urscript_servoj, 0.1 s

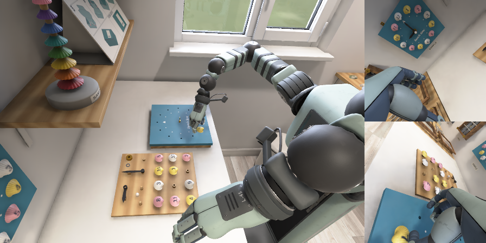R joints 139 87 38 123 51 -12 -100, 387 -292 66, -5 4 -100, 63 77 0, 32, tips 15 8 91, 13 68 91, 5 37 62, -8 34 55. L joints 151 32 56 96 67 -18 -29, 527 192 335, 0 0 -100, -100 0 0, 81, tips 13 10 103, 18 -89 104, 3 -89 105, -11 -90 102. Torso joints 671. Base. Camera 615 303 672, -19 -72 -67, -98 19 7
servoj([2.4331, 1.5141, 0.6673, 2.1501, 0.8963, -0.2165, -1.7450]) # right
rq_move(153) # right
set_thumb([0.015, 0.008, 0.091]) # right
set_index([0.013, 0.068, 0.091]) # right
set_middle([0.005, 0.037, 0.062]) # right
set_ring([-0.008, 0.034, 0.055]) # right
servoj([2.6390, 0.5623, 0.9755, 1.6784, 1.1760, -0.3138, -0.4990]) # left
rq_move(0) # left
set_thumb([0.013, 0.010, 0.103]) # left
set_index([0.018, -0.089, 0.104]) # left
set_middle([0.003, -0.089, 0.105]) # left
set_ring([-0.011, -0.090, 0.102]) # left
set_torso([0.671])
set_base([0.000, 0.000, 0.0000])

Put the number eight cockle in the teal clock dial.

servoj([2.3811, 1.3346, 0.6774, 2.1418, 0.7537, -0.2106, -1.6053]) # right
rq_move(163) # right
set_thumb([0.013, 0.010, 0.091]) # right
servoj([2.6343, 0.5619, 0.9739, 1.6753, 1.1730, -0.3120, -0.5007]) # left
set_base([0.000, 0.000, 0.0003])
